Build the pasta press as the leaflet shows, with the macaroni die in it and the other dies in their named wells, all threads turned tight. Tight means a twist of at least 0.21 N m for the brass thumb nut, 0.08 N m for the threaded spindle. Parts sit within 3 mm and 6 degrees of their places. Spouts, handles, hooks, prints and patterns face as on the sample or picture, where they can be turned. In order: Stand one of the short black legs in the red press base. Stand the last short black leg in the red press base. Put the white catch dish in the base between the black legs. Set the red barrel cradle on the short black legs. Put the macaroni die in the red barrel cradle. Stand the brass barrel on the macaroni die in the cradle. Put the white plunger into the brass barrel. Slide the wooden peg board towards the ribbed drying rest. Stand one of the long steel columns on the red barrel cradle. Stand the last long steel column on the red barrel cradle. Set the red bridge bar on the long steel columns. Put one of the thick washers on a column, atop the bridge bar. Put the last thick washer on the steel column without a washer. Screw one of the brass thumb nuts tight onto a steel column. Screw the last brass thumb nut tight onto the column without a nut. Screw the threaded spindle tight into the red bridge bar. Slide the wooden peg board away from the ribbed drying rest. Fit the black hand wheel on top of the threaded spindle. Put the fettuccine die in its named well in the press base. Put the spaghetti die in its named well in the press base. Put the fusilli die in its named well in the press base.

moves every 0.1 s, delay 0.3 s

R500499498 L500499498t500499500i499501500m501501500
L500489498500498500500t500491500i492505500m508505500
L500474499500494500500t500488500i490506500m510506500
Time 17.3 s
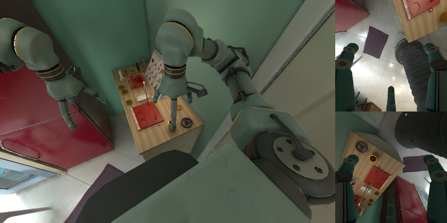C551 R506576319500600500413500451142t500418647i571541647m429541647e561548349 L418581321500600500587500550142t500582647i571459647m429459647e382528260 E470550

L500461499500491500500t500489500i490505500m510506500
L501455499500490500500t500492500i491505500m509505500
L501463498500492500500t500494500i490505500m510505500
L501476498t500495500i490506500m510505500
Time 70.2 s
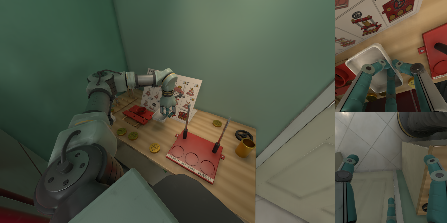C540 R618597244500600500459500591142t500418647i571541647m429541647e634557178 L501610377499600500589500455000t500510646i505496646m494496645e435548352 E544539

R500496499 L500496499e503496501
R500491499e500495502 L500491499e503490501
R500484499e500488502 L500483499e503483501
R499477499e500481502 L499476499e503477501
R499470499e500473502 L499470499e503471501
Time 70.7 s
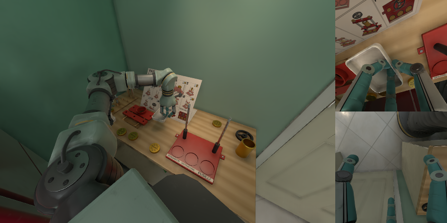C540 R618597244500600500459500591142t500418647i571541647m429541647e634557178 L501610377500600500590500456000t500510646i505496646m494496645e435548352 E544539

R499465499e500468502 L499465499e502467501
R500462499e501466502 L500461499e503466501
R500466499e501469502 L500465499e503469501
R500471499e500474502 L500471499e503474501
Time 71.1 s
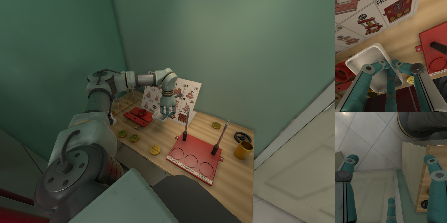C540 R618597244500600500459500591142t500418647i571541647m429541647e633558178 L501610377500600500590500456000t500510646i505496646m494496645e435547352 E544539

R499472499e500474502 L500471499e503474501
R499471499e500472502 L500470499e503472501
R499470499e500470501 L499469499e503470501
R499470498e500470501 L499469498e502470501
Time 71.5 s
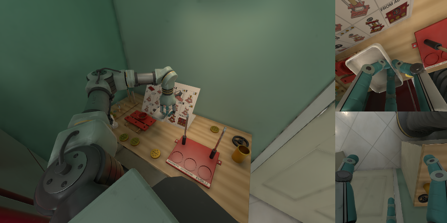C540 R618595244500600500459500591142t500418647i571541647m429541647e634556179 L501608377500600500590500455000t500510646i505496646m494496645e435546352 E544539

R500468498e500470501 L499468498e502469501
R500467499e500469502 L499467499e503469501
R500467499e500469502 L499467499e503468501
R500468499e500469502 L500467499e503468501
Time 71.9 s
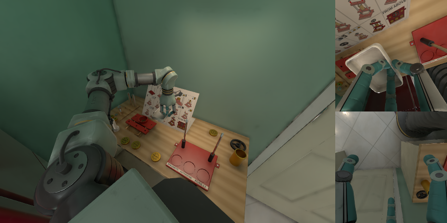C540 R618595244500600500459500591142t500418647i571541647m429541647e634557179 L501609377500600500590500455000t500510646i505496646m494496645e435546352 E544539

R499468499e500469502 L500467499e503468501
R499468499e500469501 L500467499e503469501
R499471499e500470501 L500470499e503470501
R500476499e500474501 L499476499e503473501
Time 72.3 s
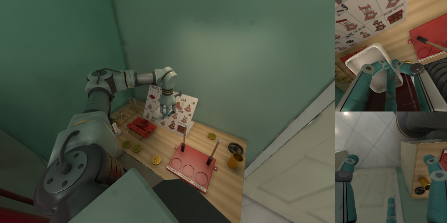C540 R618595244500600500459500591142t500418647i571541647m429541647e633557179 L501609377500600500590500456000t500510646i505496646m494496645e434547352 E544539

R500484499e500482501 L499483499e503481501
R500491499 Le503489501
hold
hold
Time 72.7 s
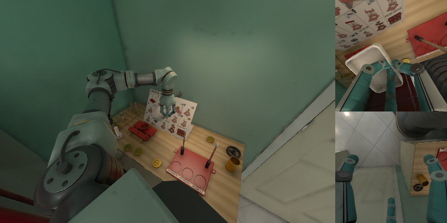C540 R618596244500600500459500591142t500418647i571541647m429541647e633557178 L501609377500600500590500456000t500510646i505496646m494496645e435547352 E544539

hold
L509492487500512500500t500484491i483511488
L519486474500525500500
L533480457500540500500
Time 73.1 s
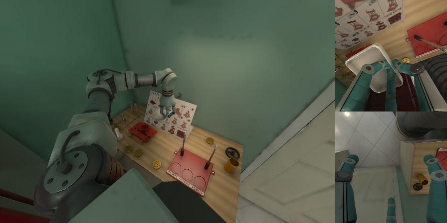C540 R618597244500600500459500591142t500418647i571541647m429541647e633557178 L501611377500600500590500456000t500510646i505496646m494496645e434547352 E544539

R500498498 L543477445500549500500
L548478438500556500500
L549482437500561500500
L548487437500563500500
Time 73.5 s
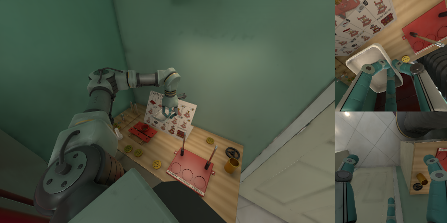C540 R618597244500600500459500591142t500418647i571541647m429541647e634557178 L506608371500600500578500438000t500509646i505496646m494496645e437545353 E544539

L546494438499565500500
L545507440499565500500
L543522443499563500500
L534543454500548499500
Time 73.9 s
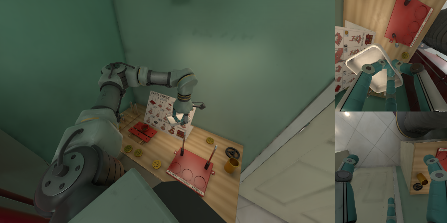C540 R618597244500600500459500591142t500418647i571541647m429541647e633557178 L521602352500600500525500403000t500509646i505496646m494496645e451540356 E544539

L524561467500531499500
L512575481
L504582491
L500585497
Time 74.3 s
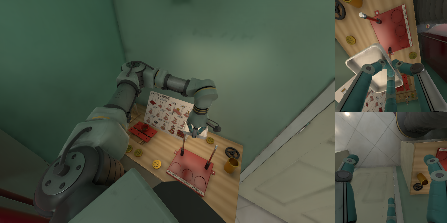C540 R618597244500600500459500591142t500418647i571541647m429541647e633557178 L535608334499600500459500409000t500509646i505496646m494496645e469540357 E544539

L498586498
L498585499
L498582499
L499570499
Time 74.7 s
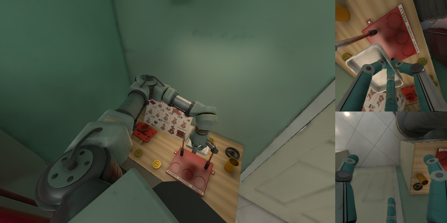C540 R618597244500600500459500591142t500418647i571541647m429541647e633557178 L538633330499600500448500415000t500509646i505496646m494496645e476555357 E544539

L498554499
L499533499500501499500
hold
hold
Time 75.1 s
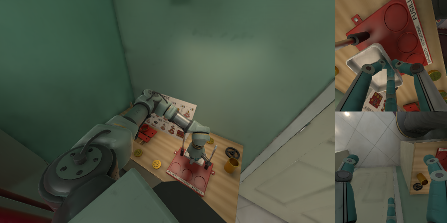C540 R618597244500600500459500591142t500418647i571541647m429541647e633557178 L538659330499600500448500415000t500509646i505496646m494496645e479571354 E544539

hold
hold
L499499500
L499500500
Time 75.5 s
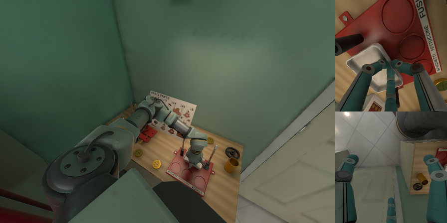C540 R618597244500600500459500591142t500418647i571541647m429541647e633557178 L538668329500600500447500415000t500509646i505496646m494496645e480577352 E544539

L498506500502499498500
L498512500504498497500
L498515500504498497500
L499513500
L499508500
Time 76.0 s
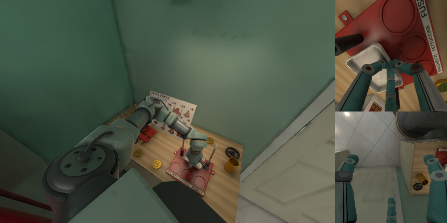C540 R618597244500600500459500591142t500418647i571541647m429541647e633557178 L538669330501600501448501415000t500509646i505496646m494496645e480577352 E544539

L499504499
hold
Lt501484491i485511489
hold
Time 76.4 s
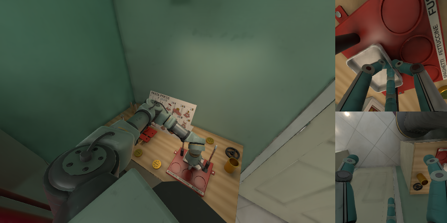C540 R618597244500600500459500591142t500418647i571541647m429541647e633557178 L538674330503600504449505414000t500509646i505496646m494496645e479580351 E544539

hold
L499499500
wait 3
Lt500490495i491507494m511507493
Lt500498499i498501499m502501499
Lt500501500i501499500m499499500
Lt500502500i503499500m497499500
Lt500503500i504499500m497499500
Lt500506500i507497500m494497500
Lt500512499i513494500m489495500
Lt500509500i514493501m488494501
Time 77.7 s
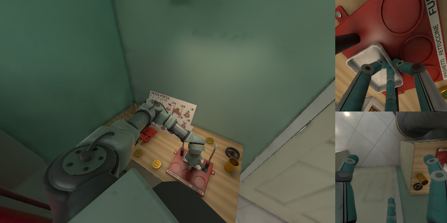C540 R618597244500600500459500591142t500418647i571541647m429541647e633557178 L538673330503600504449505414004t500511647i507495646m493494646e479580352 E544539

Lt500505500i512494500m492496501
Li504498501
L499495499m498499501
L499486499i497501500m498499501
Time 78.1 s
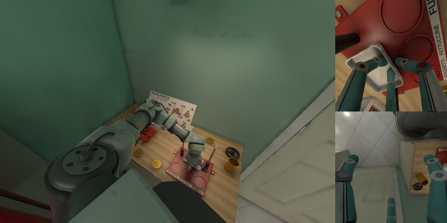C540 R618597244500600500459500591142t500418647i571541647m429541647e633557178 L538674330503600504449505414024t500521646i517490646m484490646e479581351 E544539

L498476499m499500501
L498471499i498501500m500501500
L498473498
L498481499
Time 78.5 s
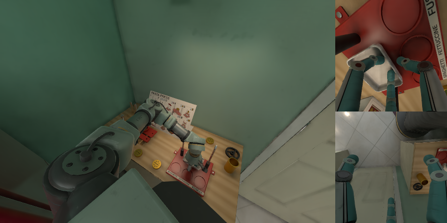C540 R618597244500600500459500591142t500418647i571541647m429541647e633557178 L538672330503600504449505414030t500522647i521488647m480488647e479580352 E544539

Lm501500500
hold
L499498499
hold
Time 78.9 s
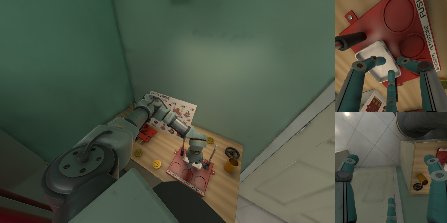C540 R618597244500600500459500591142t500418647i571541647m429541647e633557178 L538664330503600504449505414029t500522647i519489647m480489647e478575353 E544539

hold
L487498498500488500500t500507500i506497500m494497500
L473498497499474499500t500515500i513493500m487492500
L455497496499456499500t500522500i520489500m480489500
L442497495498443498500t500526500i523486500m477487500
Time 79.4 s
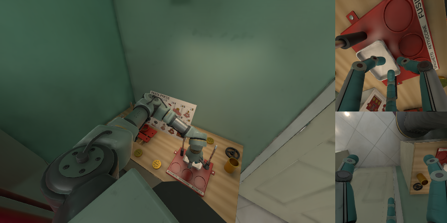C540 R618597244500600500459500591142t500418647i571541647m429541647e633557178 L538664330503600504449505414028t500522647i519489647m481489647e478574354 E544539

L434496494498435498500t500519500i518489500m482490500
L431496494498431498500
L431496495498430498500
L432496496498430498500
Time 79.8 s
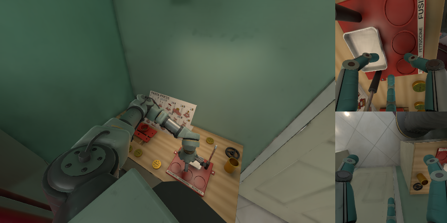C540 R618597244500600500459500591142t500418647i571541647m429541647e633557178 L527663328503600504485504401069t500544647i537479647m464479647e466577354 E544539

L434495500498430498500
L436495505498430499500
L438495513498429499500
L439495521498429499500
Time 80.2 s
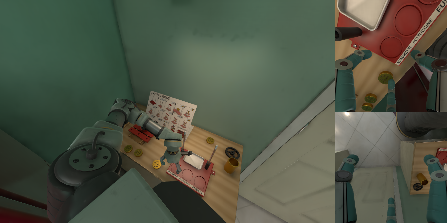C540 R618597244500600500459500591142t500418647i571541647m429541647e633557178 L506662327503600503557501418093t500555647i547473647m453473647e443579351 E544539

L440494530498430499500
L442494537499430499500
L445494542499430499500
L448494546499429499500
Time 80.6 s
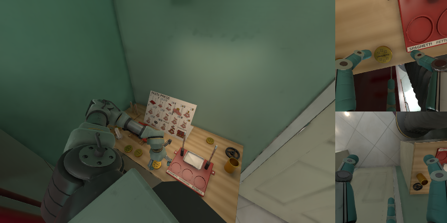C540 R618597244500600500459500591142t500418647i571541647m429541647e634557178 L486661330502600502598498481093t500555647i547472647m453473647e422575343 E544539

L452493550499429499500
L457493553499430499500
L465494555499430499500
L473494557499430500500
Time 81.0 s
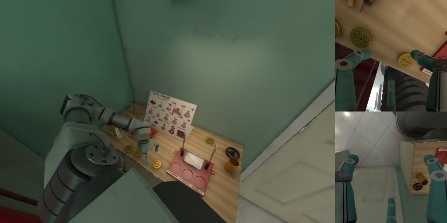C540 R618597244500600500459500591142t500418647i571541647m429541647e634557179 L468660343501600502584498555093t500555647i547472647m453473647e408564337 E544539

L482494559499430500500
L489495561499430500500
L494495563500430500500
L497495565500430500500e526521517
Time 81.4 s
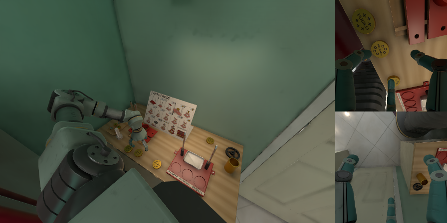C540 R618597244500600500459500591142t500418647i571541647m429541647e634557179 L456658360501600501521499598093t500555647i547472647m453473647e404558334 E544539

L499495567500430500500e532523519
L500495567500430500500e539523522
L500497561500434500500
L500500553500441500500
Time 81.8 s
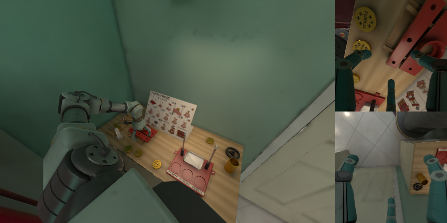C540 R618597244500600500459500591142t500418647i571541647m429541647e634557178 L453657380500600501447500585093t500555647i547472647m453473647e409563338 E544539

L499511537500459500500
L499521522501477501500
L499521510
hold
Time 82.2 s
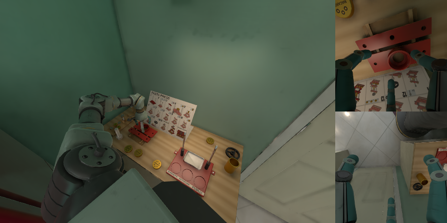C540 R618597244500600500459500591142t500418647i571541647m429541647e634557178 L453657401500600500404501527093t500555647i547472647m453473647e421570344 E544539

hold
hold
hold
hold
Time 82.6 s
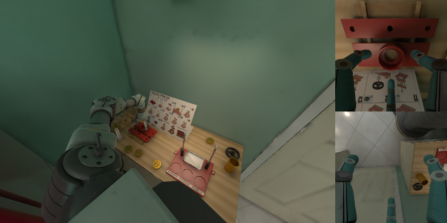C540 R618597244500600500459500591142t500418647i571541647m429541647e634557178 L453663407500600500400500507093t500555647i547472647m453473647e428576346 E544539

L500508498500500499500t500495500i496502500m504502500
L501517497
L501522497t500495500i496502500
L501520498i497502500m503502500
L500513498t500489499i486508498m514508498
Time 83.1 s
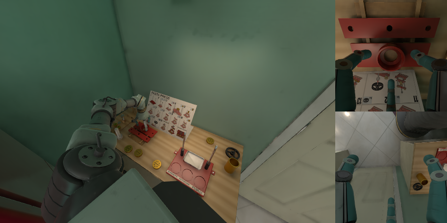C540 R618597244500600500459500591142t500418647i571541647m429541647e634557178 L453664407500600500400500508092t500554647i547473647m453473647e429576346 E544539

L500507498t500496499i495503499m505503499
Lt500502500i502499500m498499500
hold
Lm495497500
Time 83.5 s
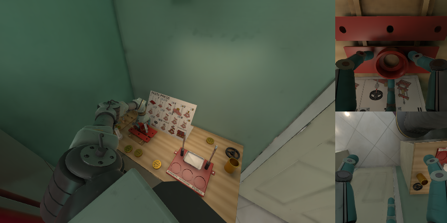C540 R618597244500600500459500591142t500418647i571541647m429541647e634557178 L453671406501600500400501507079t500547647i541476647m459477647e432580346 E544539

L500498499m498499500
Lt500496500i496503500m504502500
Lt500488500i490506500m510506500
Lt500493499i491505499m509505499
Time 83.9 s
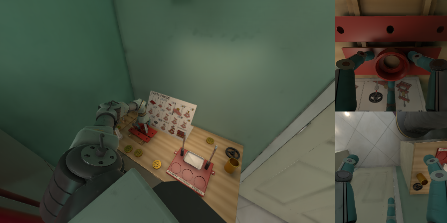C540 R618597244500600500459500591142t500418647i571541647m429541647e634557178 L453672406501600500400501507081t500549647i542475647m458476647e432581346 E544539

Lt500498500i498501500m502501500
Lt500492498i491505498m509505498
Lt500480495i478513493m523513493
Lt500471491i466520485m534520485
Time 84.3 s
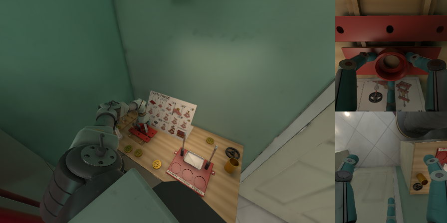C540 R618597244500600500459500591142t500418647i571541647m429541647e634557178 L453672406500600500400500507070t500543647i537479647m463478647e432581346 E544539

Lt500471491i466520485m534520485
L500495498
L501481498m533521485
L502464497500502500500
L509447492500511500500
L518436485500523500500
L528431476500536500500
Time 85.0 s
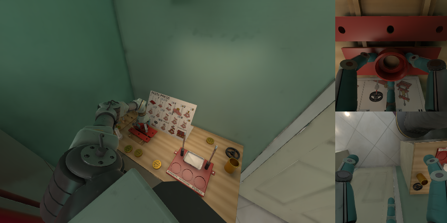C540 R618597244500600500459500591142t500418647i571541647m429541647e634557178 L453670406500600500400500508066t500541646i535479646m464479646e432580346 E544539

L536427470500547500500
L541426467500553500500
L543426465500556500500
L544426464500557500500
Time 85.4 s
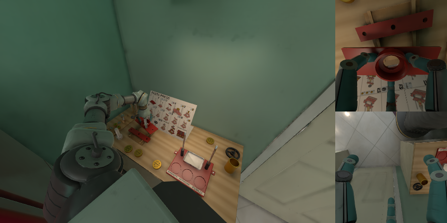C540 R618597244500600500459500591142t500418647i571541647m429541647e634557178 L459651402500600500406500533066t500542646i535479646m464479646e424570345 E544539

L544426464500557500500
L545427463500558500500
L548430461500560500500
L554440457500561500500
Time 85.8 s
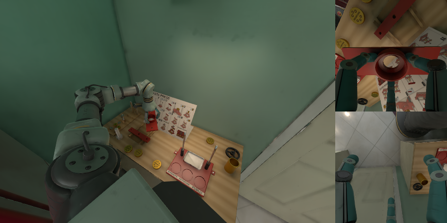C540 R618597244500600500459500591142t500418647i571541647m429541647e634557178 L473629392500600500442500581066t500542646i535479646m464479646e420561345 E544539

L560451453500562500500
L565466449500561500500
L568479446500560501500e552489520
L570489444500558501500e559491519
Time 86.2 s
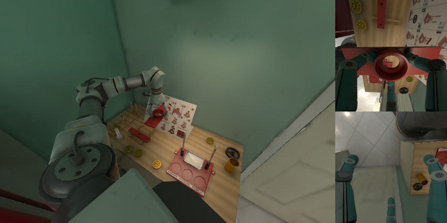C540 R618597244500600500459500591142t500418647i571541647m429541647e634557178 L489608380500600500503500600066t500542646i535479646m464479646e424555348 E544539

Re500499502 L571494443500557500500e565492517
L571497443499557500500
L571498443499557500500
L569498445499557500500
